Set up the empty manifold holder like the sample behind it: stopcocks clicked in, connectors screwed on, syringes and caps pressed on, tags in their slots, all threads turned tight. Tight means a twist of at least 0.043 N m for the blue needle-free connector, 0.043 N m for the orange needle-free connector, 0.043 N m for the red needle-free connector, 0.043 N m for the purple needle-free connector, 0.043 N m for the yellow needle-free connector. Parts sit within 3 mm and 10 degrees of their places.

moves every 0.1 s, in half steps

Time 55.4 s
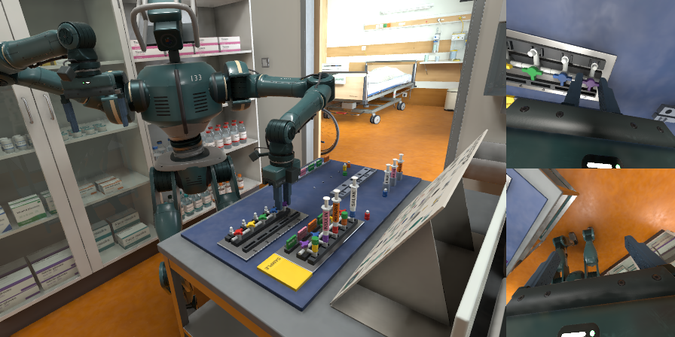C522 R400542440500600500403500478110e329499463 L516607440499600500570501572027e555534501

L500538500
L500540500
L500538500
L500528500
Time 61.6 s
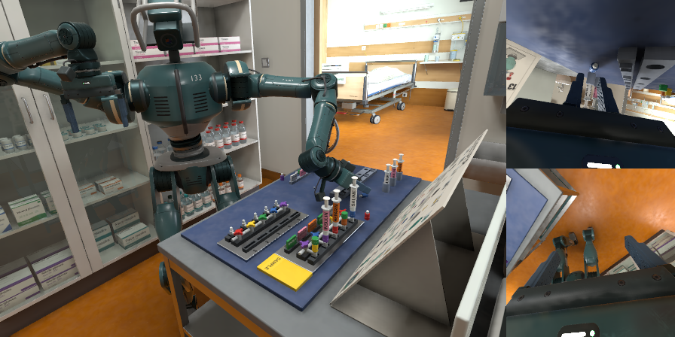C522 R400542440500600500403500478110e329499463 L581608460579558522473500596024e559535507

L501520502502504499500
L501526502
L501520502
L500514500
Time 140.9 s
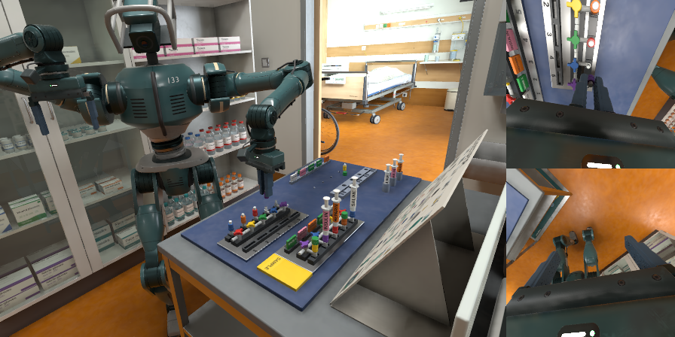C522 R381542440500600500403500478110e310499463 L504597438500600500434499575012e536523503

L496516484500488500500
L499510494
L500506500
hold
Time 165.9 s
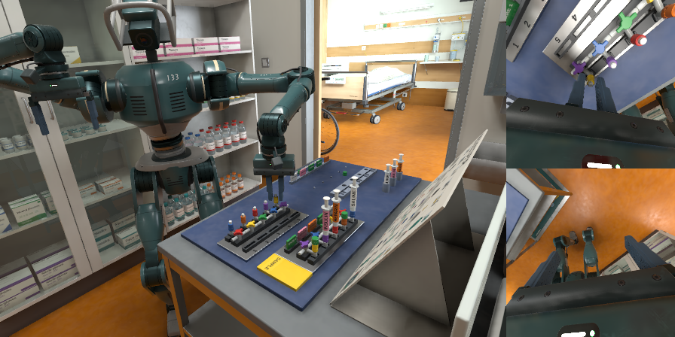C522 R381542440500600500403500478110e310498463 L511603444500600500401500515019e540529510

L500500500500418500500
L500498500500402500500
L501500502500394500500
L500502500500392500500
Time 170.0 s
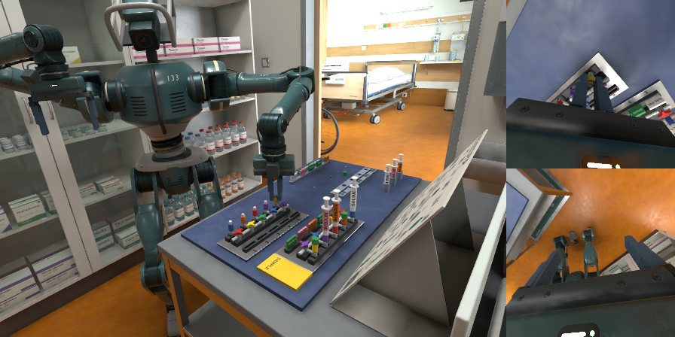C522 R381542440500600500403500478110e310498463 L511603444500600500596500473012e540528510

L500500500500608500500
L500500500500608500500
L500500500500608500500
Re501500502 L500500500501608502500e500496500
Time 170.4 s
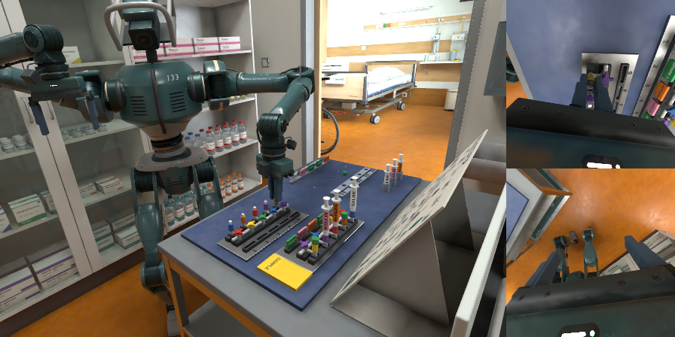C522 R381542440500600500403500478110e310497463 L511603444500600500548500412012e540528510

L500500500501606502500
L500500500500606500500
L500500500500608500500
L500500500500608500500
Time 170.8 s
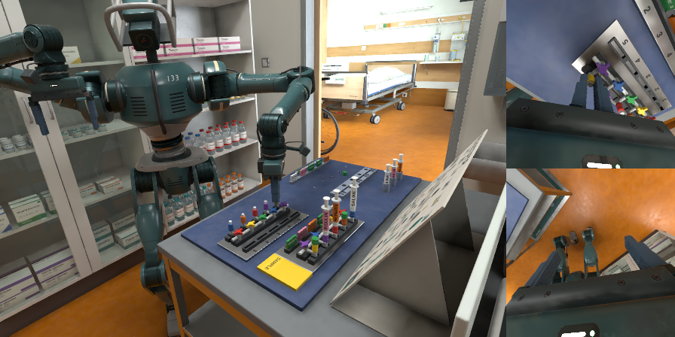C522 R381542440500600500403500478110e310497463 L511603444500600500473500404012e540528510

L500498500500608500500e499498498
Re500506496 L500498500500608500500
L500498500500608500500
L500498500500608500500
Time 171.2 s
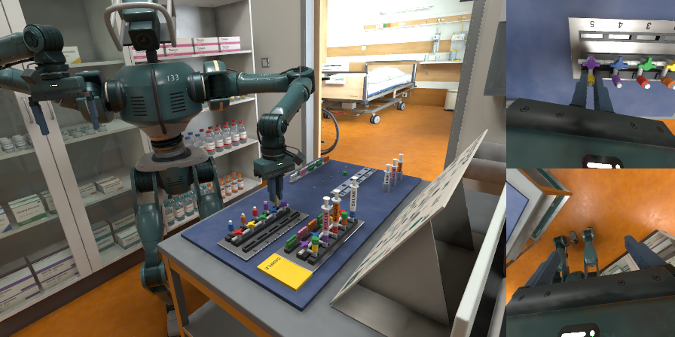C522 R381542440500600500403500477110e310498463 L511603444500600500417500444013e540528510

L500500500500604500500e499496498
L500500500500592500500
L500500500500574500500
L500500500500544500500
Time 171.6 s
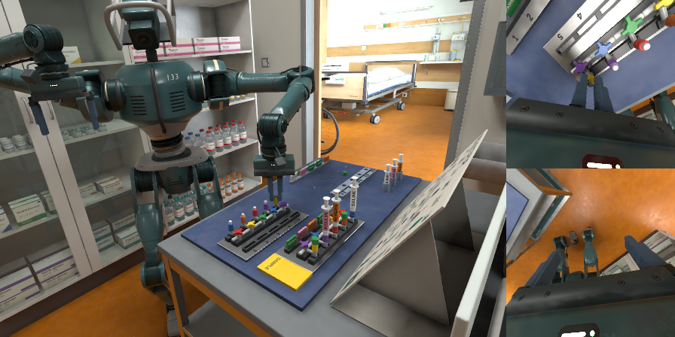C522 R381542440500600500403500478110e310498463 L511603444500600500401500516013e540528510

hold
hold
hold
L500500500500500500508
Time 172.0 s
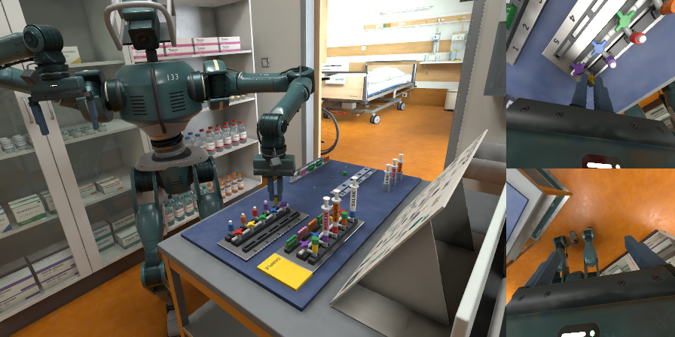C522 R381542440500600500403500478110e310498463 L511603444500600500403500523012e540528510

hold
hold
hold
L500496500
L500490500
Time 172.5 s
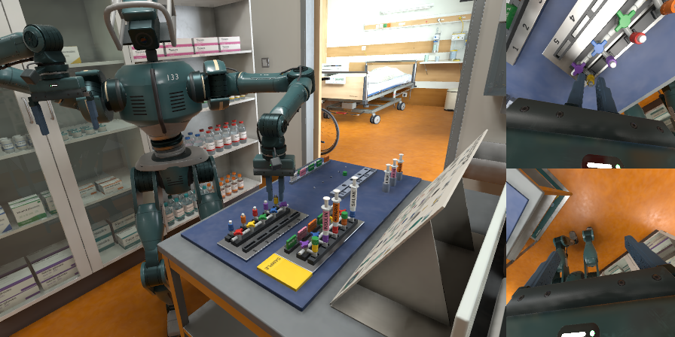C522 R381542440500600500403500478110e310498463 L511603444500600500403500523020e540528510

L502480504
L503470510500498500500
L510468528500494500500
L522476554500486500500
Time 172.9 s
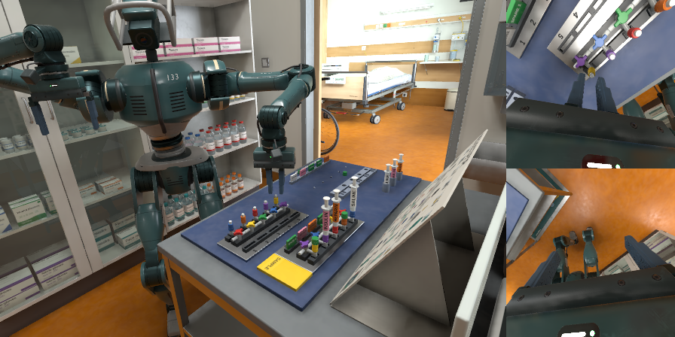C522 R381542440500600500403500478110e310498463 L512598447500600500402500521020e542526514

L535484583500476500500
L543490606502464499500
L546494618502456499505
L548496622501452502500
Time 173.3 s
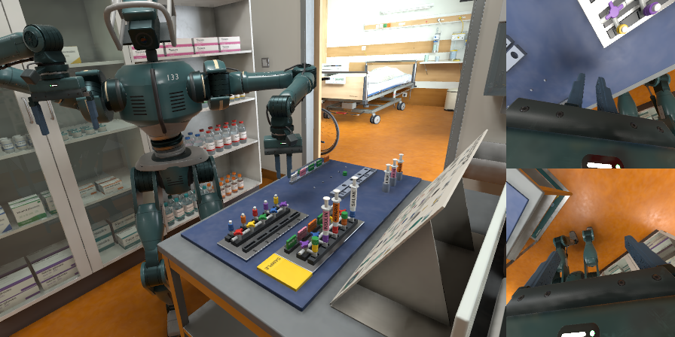C522 R381542440500600500403500478110e310498463 L520595468500600500400500497025e547528537

L549500623501448502500
L549504623500446500500e475528646
L548510622502450499500e462536638
L545514616502454499500
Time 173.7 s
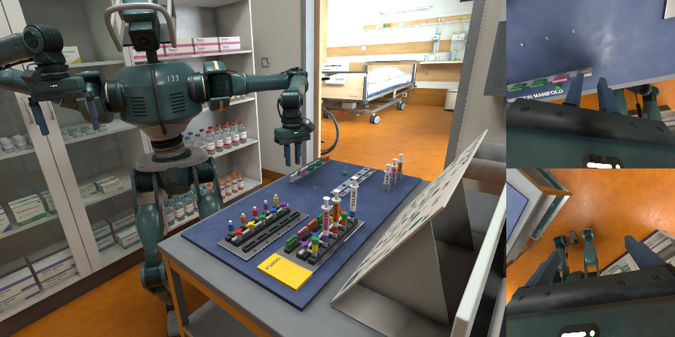C522 R381542440500600500403500478110e310498463 L530595494500600500408500460025e542533568

L541522603501460502500
L535534588503470501500
L526540563502478499500
L515542537502486499500
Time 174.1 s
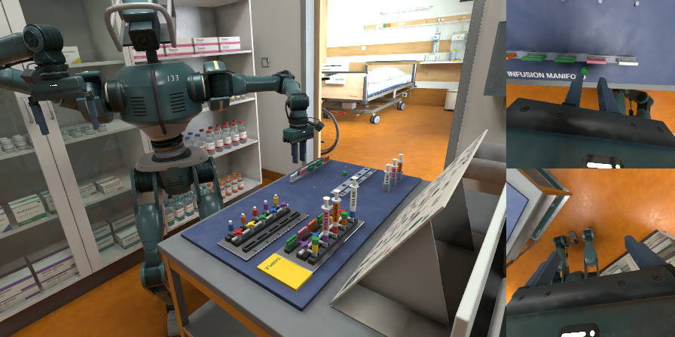C522 R381542440500600500403500478110e310498463 L537602513500600500420500440025e532536586

L508534516500492500500e492502511
L503522505e498504501
L500510500e501502497
Le501502497
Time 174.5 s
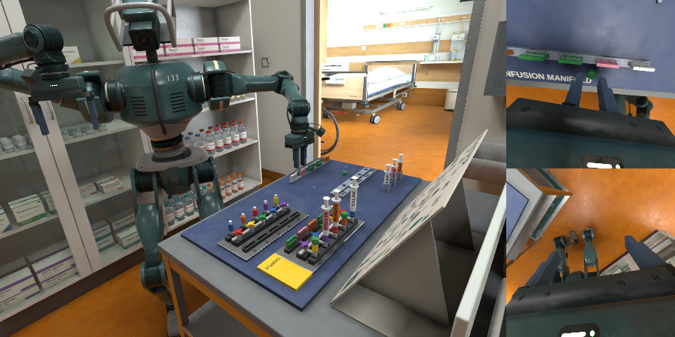C522 R381542440500600500403500478110e310498463 L538607515499600500423500437025e531536587

hold
hold
hold
L501508497
L499516498
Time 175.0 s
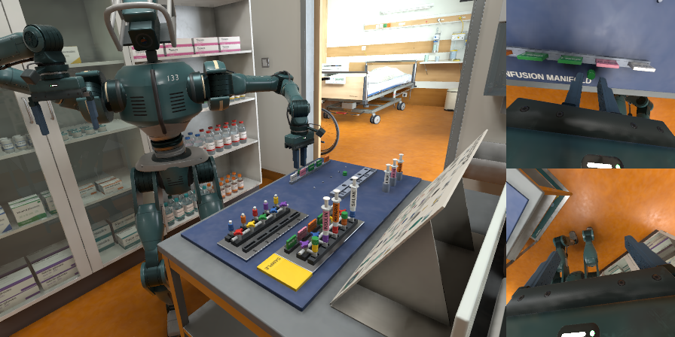C522 R381542440500600500403500478110e310498463 L538607515499600500423500437025e531536587

L500522500
L500522500
L500518500
L500514500
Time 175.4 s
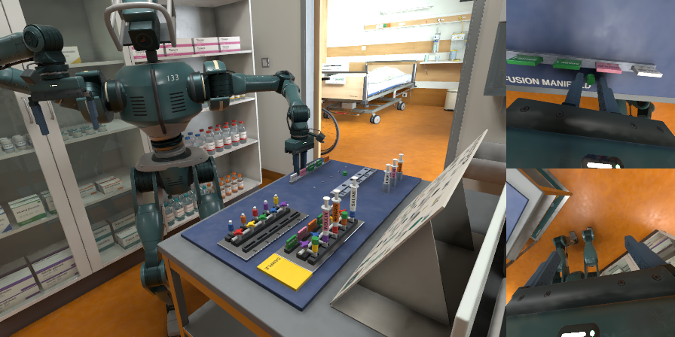C522 R381542440500600500403500478110e310498463 L538612514500600500422500437025e532536586

L500508500
hold
hold
L500500500500500500475
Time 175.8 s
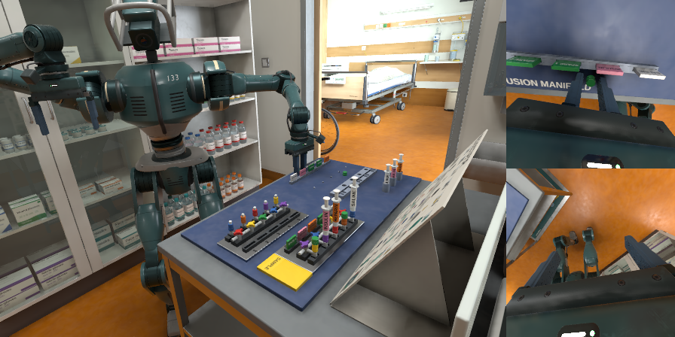C522 R381542440500600500403500478110e310498463 L538613515499600500423500437025e532536586

hold
hold
hold
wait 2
L500494500
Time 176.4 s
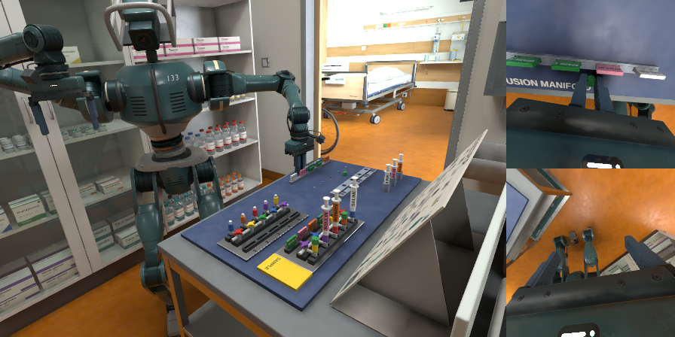C522 R381542440500600500403500478110e310498463 L538613515499600500423500437014e532536586

L499484498
L496462493e497504504
L492440484e500508500
L478430458e519502472
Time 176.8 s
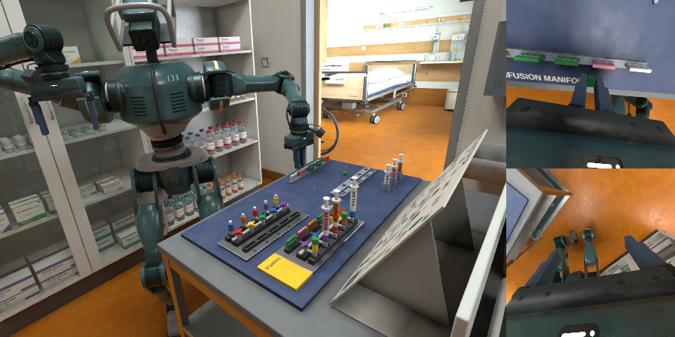C522 R381542440500600500403500478110e310498463 L537605513500600500423500437014e532536586

L461430430e540494434
L449442407e553486407
L444458394
L442474390
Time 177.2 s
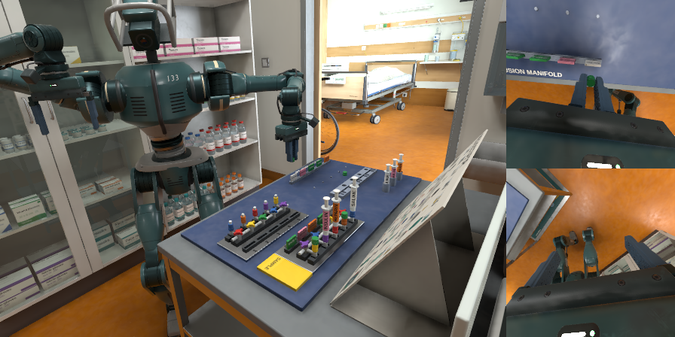C522 R381542440500600500403500478110e310498463 L528593495500600501423500437014e542534568

L439484388
L439490388
L438494386497500499500
L438498386
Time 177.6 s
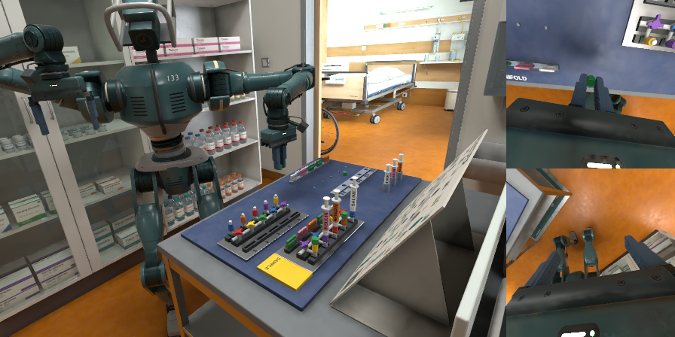C522 R381542440500600500403500478110e310498463 L515590470500600501423500437014e547527537

L438500386e476476365
L439500385e466480371
L439502385e453482376
L439506389e447496386
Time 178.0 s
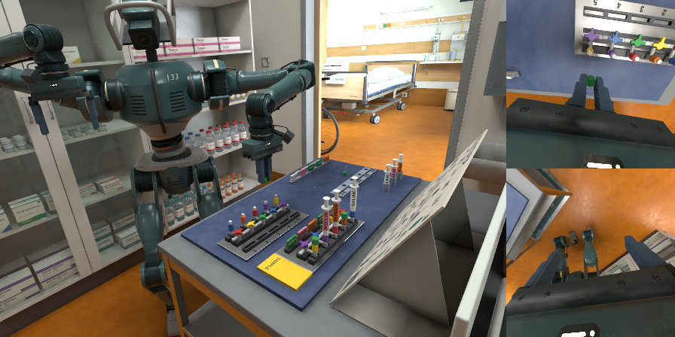C522 R381542440500600500403500477110e310498463 L504590449500600501423500437014e540523509

L443506392e439500397
L450508404
L457512419
L468512440
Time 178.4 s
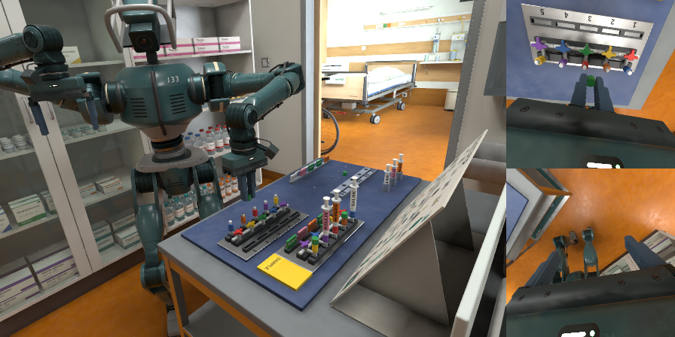C522 R381542439500600500403500478110e310499463 L491593425500600500423500436014e527524490

L479518461
L492516480
L499510494
L502506499
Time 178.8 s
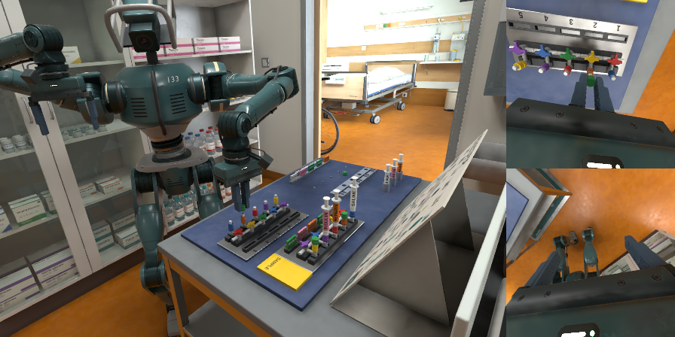C522 R381542440500600500403500478110e310499463 L488596420500600500423500437014e522526485

hold
hold
hold
L501504502
L499508503
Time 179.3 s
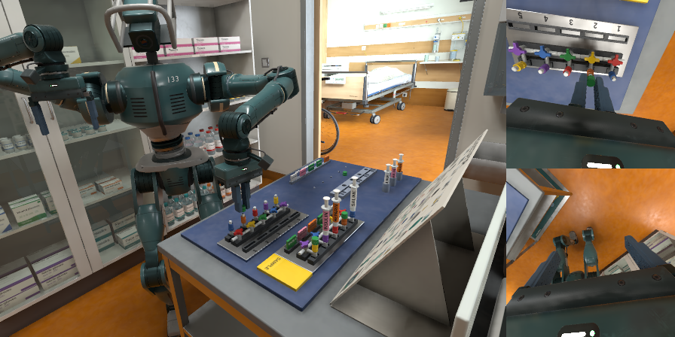C522 R381542440500600500403500478110e310499463 L488596420500600500423500437014e523526485

L498512501
L500512500
L500514500
L500514500
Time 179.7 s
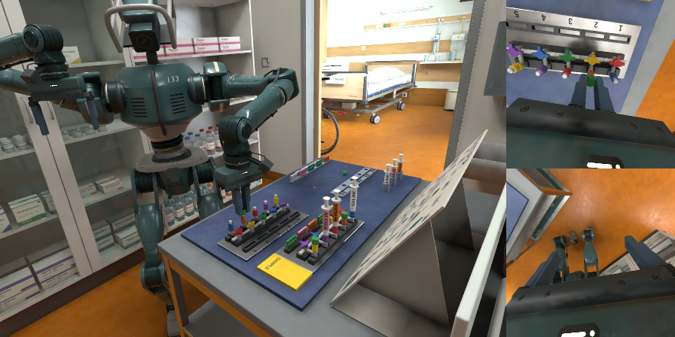C522 R381542440500600500403500478110e310499463 L488599420500600500423500437014e523527485

L500520500
L500524500
L500530500
L502538499503500501500
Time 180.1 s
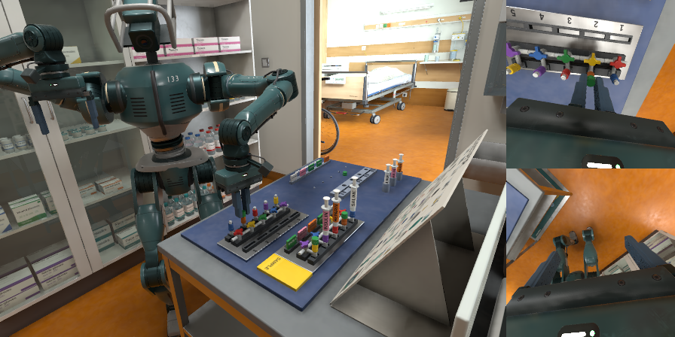C522 R380542440500600500403500478110e310499463 L488600420500600499423500437014e522528485

L502538499
L502536499
L502526499
L502516499
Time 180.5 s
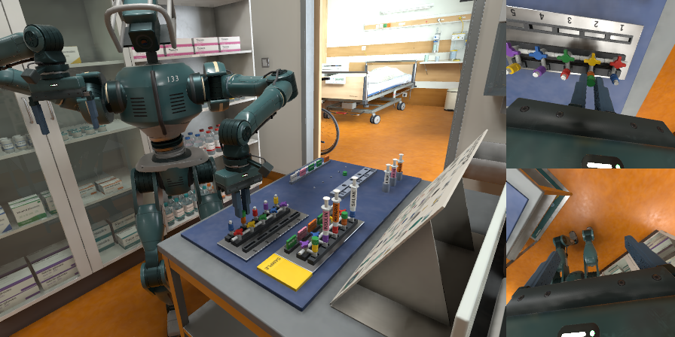C522 R380542440500600500403500478110e310499463 L488600420500600500423500436014e522528484

L502514499
hold
hold
hold
L502506499500500500500
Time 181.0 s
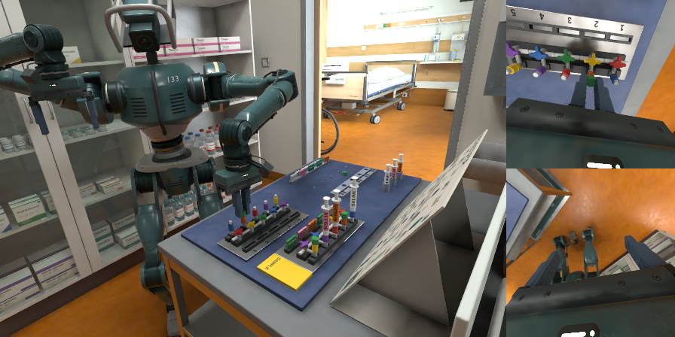C522 R381542440500600500403500478110e310499463 L488600420500600500423500436014e522528484

L502498499
L502496499
hold
hold
L500496500500500500510
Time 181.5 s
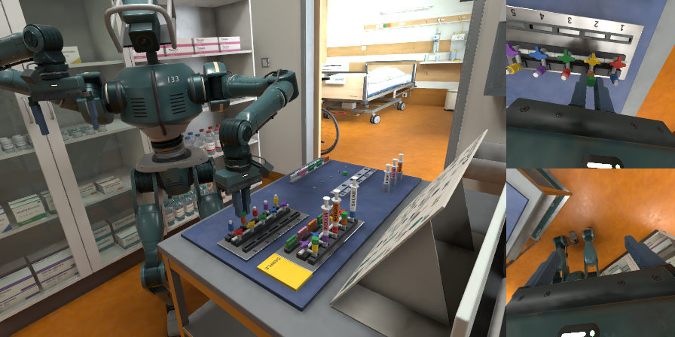C522 R381542440500600500403500478110e310499463 L488600420500600500423500436014e522528485

L500496500500500500508
hold
hold
L500498500
L500492500
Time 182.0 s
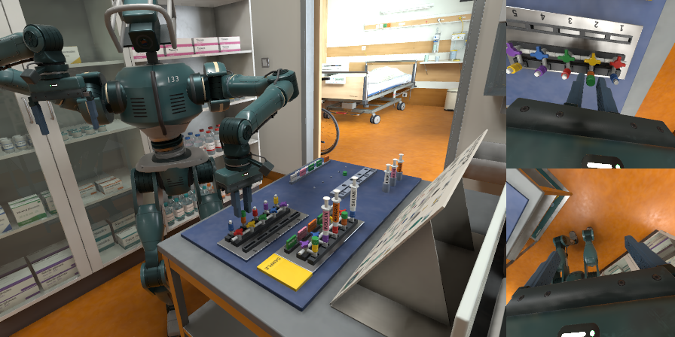C522 R381542440500600500403500478110e310499463 L488599420500600500423500436022e522528485

L505482504
L514474513
L535474531
L559482552
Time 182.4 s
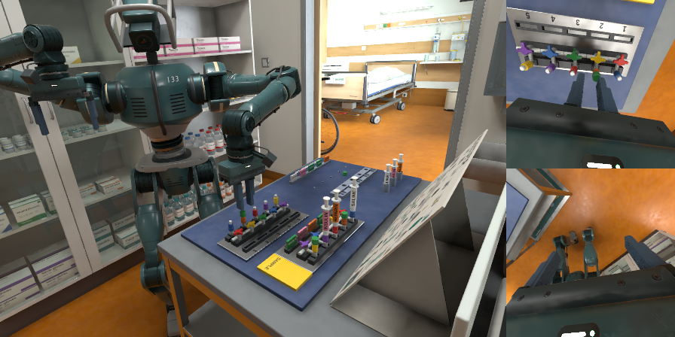C522 R381542440500600500403500478110e310499463 L491595423500600500423500436022e526525488

L581490572500498500500
L591494583e565488597
L596494587500498500503
L597496589
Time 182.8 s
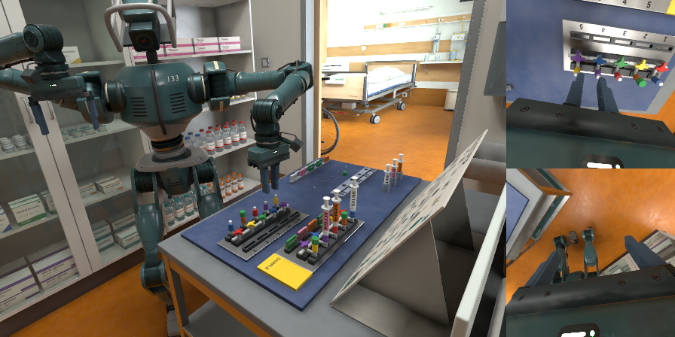C522 R381542440500600500403500478110e310498463 L510593440499600500424499435025e539524508

L597500589
L597500589502498499500
L598500591
L597500589
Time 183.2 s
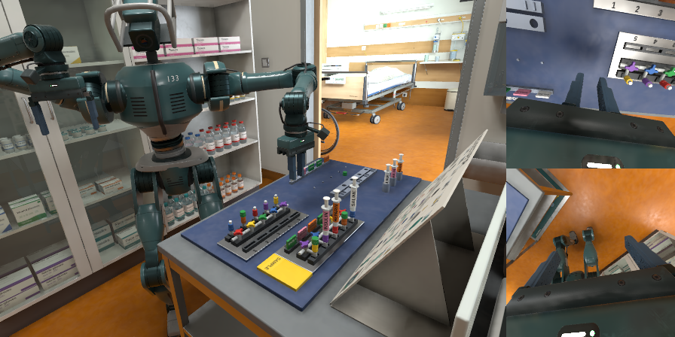C522 R381542440500600500403500478110e310498463 L530592460500600500424500435025e546527532

L599502588
L599504588502498499500
L597508589
L597510589
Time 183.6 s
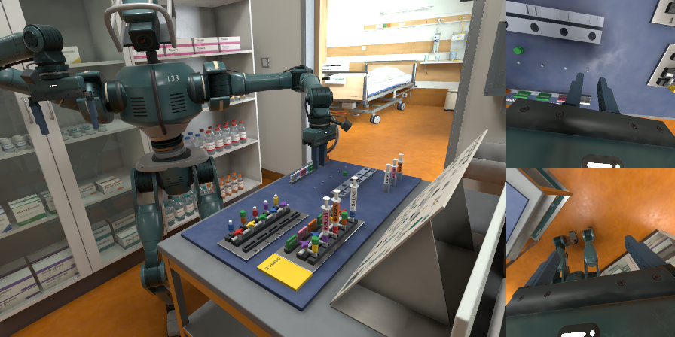C522 R381542440500600500403500478110e310498463 L551593479500600500425500434025e546531553

L596514587500498500500
L593522587
L584530578
L573538566e490510528
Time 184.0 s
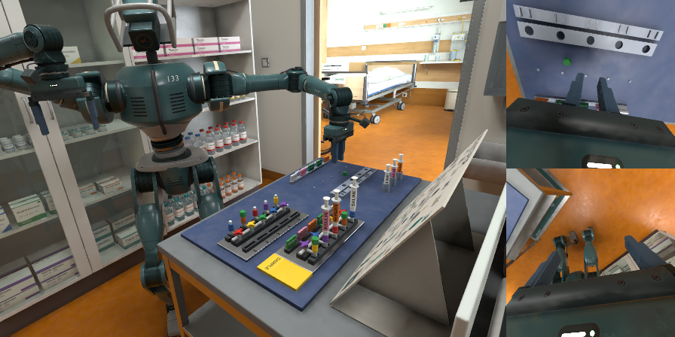C522 R381542440500600500403500478110e310498463 L571597497500600500425500433025e543532566

L551542545
L530542527
L514536513502498499500
L505522504
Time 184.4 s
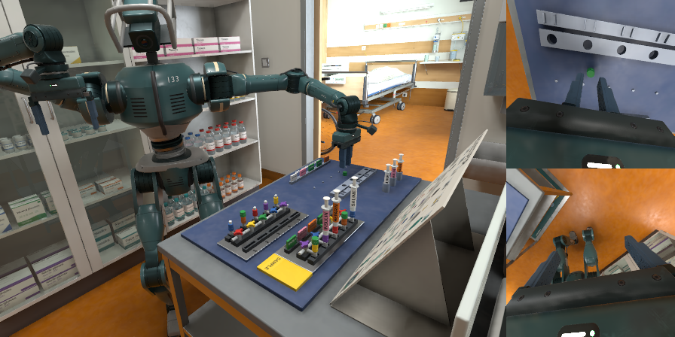C522 R381542440500600500403500478110e310499463 L578606504500600501426500433025e542533567

L500510500
hold
hold
L500500500
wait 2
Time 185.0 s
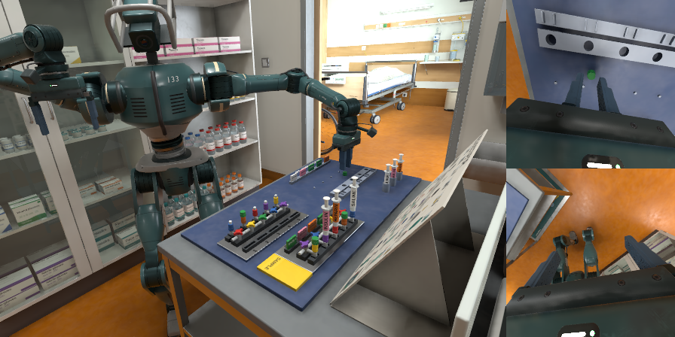C522 R381542440500600500403500478110e310499463 L578607505500600501426501433025e542533567

L500508500
L501518497
L501522497
L500522500
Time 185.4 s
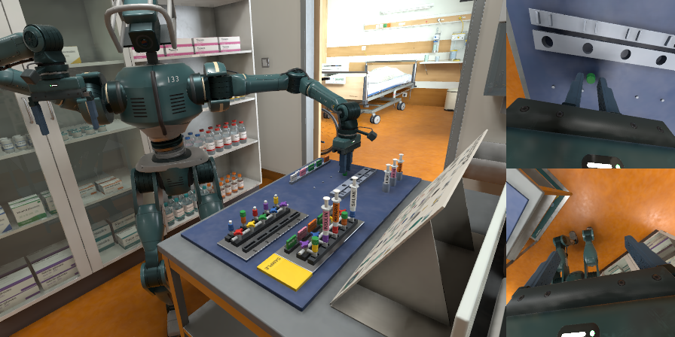C522 R381542440500600500403500478110e310499463 L578611504500600501426501433025e543533566

L498518501
L500512500
L500508500
hold
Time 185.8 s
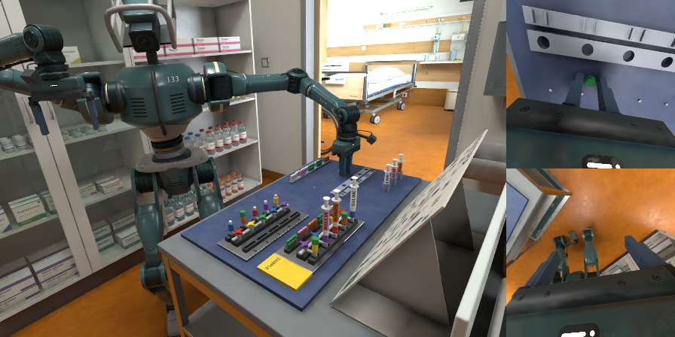C522 R381542440500600500403500478110e310499463 L578613504500600501426501433025e543533565

hold
L500500500500500500475
hold
hold
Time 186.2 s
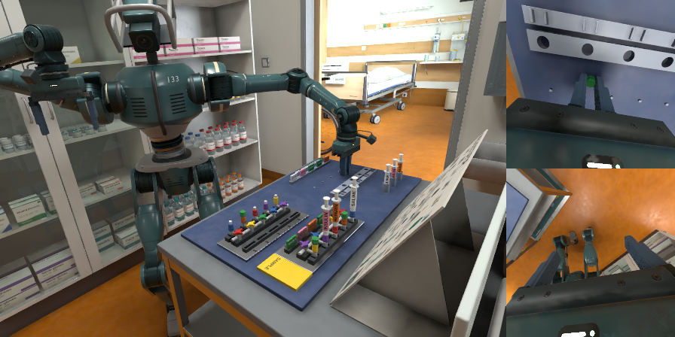C522 R381542440500600500403500478110e310499463 L578613504500600501426501433014e543533565

hold
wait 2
L500494500
L500484500
L495462496
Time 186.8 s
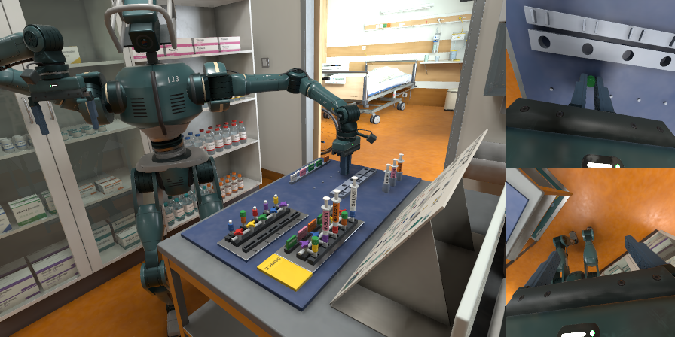C522 R381542440500600500403500478110e310499463 L578612504500600501426501433014e543533565

L487442489
L467428472
L446426454
L427438434
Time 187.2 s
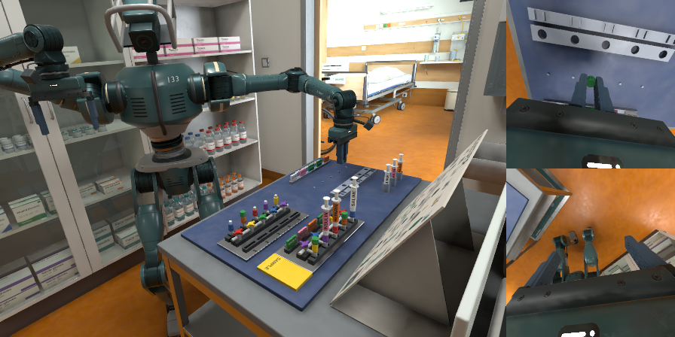C522 R381542440500600500403500478110e310499463 L572598499500600501426501433014e543533566

L414456423500498500500
L408474420
L404484417
L402492414e512484424
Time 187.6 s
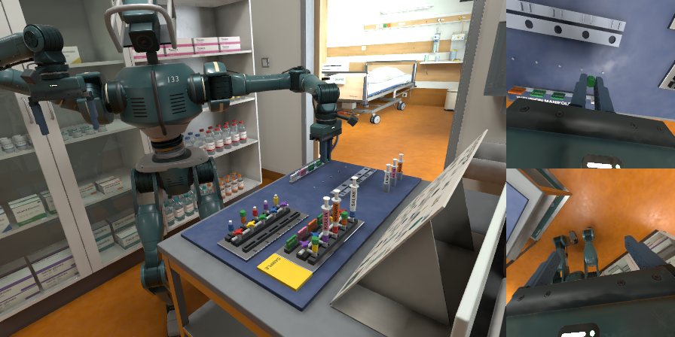C522 R381542440500600500403500478110e310499463 L553591481501600501427501432014e545531555

Re498494501 L404496413e509476414
L405500414498498501500e504476410
L406500416e497480404
L405506419
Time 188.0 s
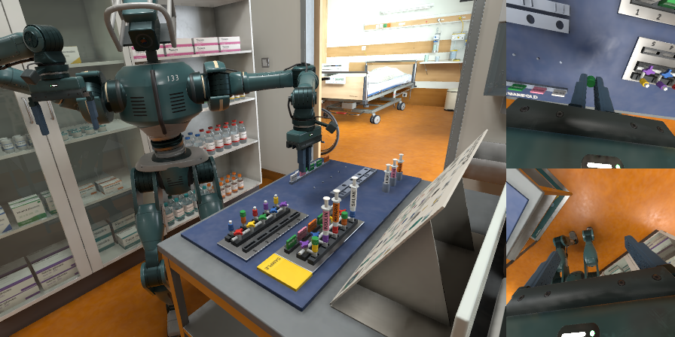C522 R381542440500600500403500478110e310498463 L535591465500600500427500431014e546527536

L411506421
L420508429
L433512441
L450516456498498501500
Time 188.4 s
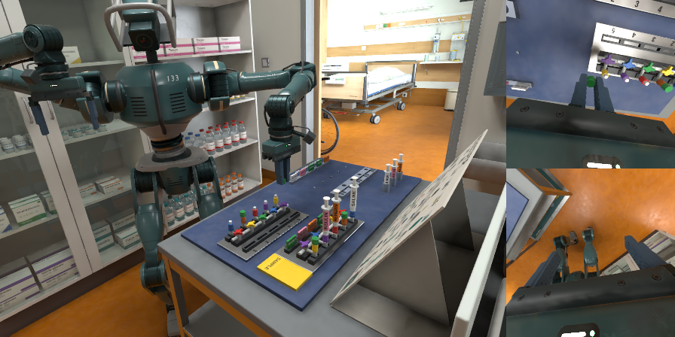C522 R381542440500600500403500478110e310498463 L517592449500600501427500431014e542525516

L467520472
L485516485
L495510496
L500504500
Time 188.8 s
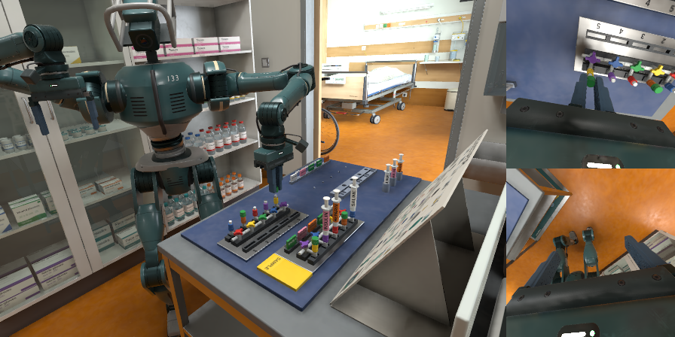C522 R381542440500600500403500478110e310498463 L511596444500600500428500431014e541526511

hold
hold
L501504502
L501510502
L500514500
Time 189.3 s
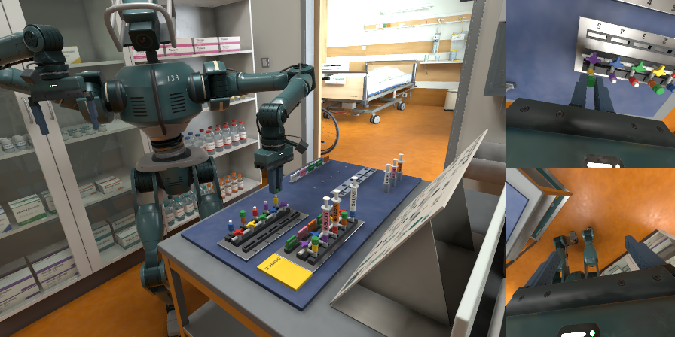C522 R381542440500600500403500478110e310498463 L511597444500600500428500431014e541526511

L500514500
L500514500
L500514500
L500518500
